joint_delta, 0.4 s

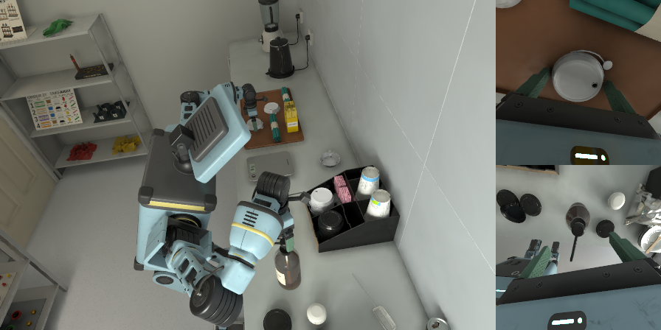R joints 159 57 -100 112 -56 106 38, 377 -280 308, 0 -1 -100, 35 -94 1, 110. L joints 111 98 -96 89 90 -82 -7, 334 667 18, 1 1 -100, 5 -100 -1, 103. Torso joints 436. Base. Camera 368 -860 1165, -6 72 -69, 99 -7 -15

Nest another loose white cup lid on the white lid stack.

L500500500500500500500496 B500500500
